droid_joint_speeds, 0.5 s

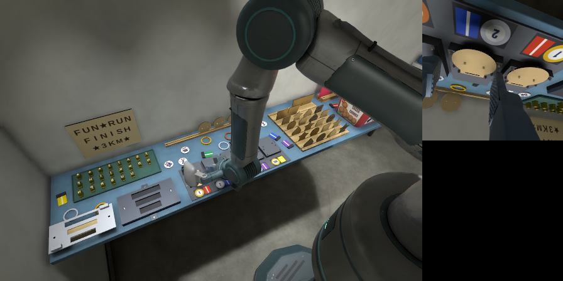R joints -19 63 121 24 -43 10, 567 109 40, 64 -8 -76, 22 97 8, 72. Torso joints 211. Base. Camera 195 440 733, 51 -46 -73, -67 -74 0

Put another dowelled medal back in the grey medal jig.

[0.11, -0.20, 0.03, 0.11, 0.09, 0.88, 0.20, 0.000, 0.000, 0.000, 0.000]
